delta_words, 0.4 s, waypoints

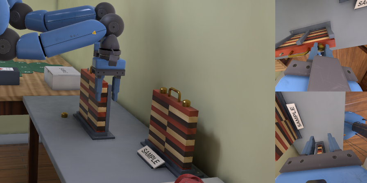R -71 323 1266, -1 100 0, -93 0 -37, 44. L -110 297 1474, -1 100 0, -2 0 -100, 25. Base. Camera 520, 2 23 97, 100 -9 0

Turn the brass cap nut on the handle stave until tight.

R away 1 L away 1 cw 52 close 25 B500500500
